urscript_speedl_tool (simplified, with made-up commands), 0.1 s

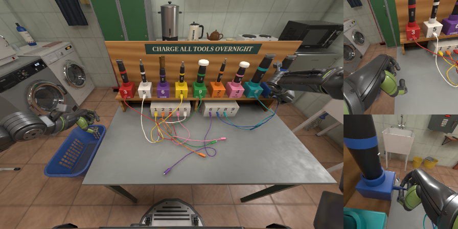R 584 405 524, 14 87 48, 98 -5 -20, 0, tips 15 38 105, 18 59 109, 7 45 62, -10 43 56, -22 42 51. L -333 411 330, 44 88 16, 28 3 -96, 17, tips 17 -24 106, 17 -69 108, 7 -43 74, -10 -40 66, -21 -40 59. Base. Head 0 46. Camera 557, 0 72 70, 100 0 0

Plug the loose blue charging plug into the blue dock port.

right: speedl(in_tool([0.005, -0.008, 0.017, 0.00, 0.00, 0.00]), a=5)
right: rq_move(249)
right: set_thumb([-0.001, -0.024, 0.002])
right: set_index([0.000, 0.018, 0.000])
right: set_middle([0.000, 0.000, 0.000])
right: set_ring([0.000, 0.000, 0.000])
right: set_little([0.000, 0.000, 0.000])
left: speedl(in_tool([0.001, -0.003, 0.002, 0.00, 0.00, 0.00]), a=5)
left: rq_move(209)
left: set_thumb([0.000, 0.000, 0.000])
left: set_index([0.000, 0.000, 0.000])
left: set_middle([0.000, 0.000, 0.000])
left: set_ring([0.000, 0.000, 0.000])
left: set_little([0.000, 0.000, 0.000])
set_base([0.000, 0.000, 0.00])
set_head([0.00, 0.00])
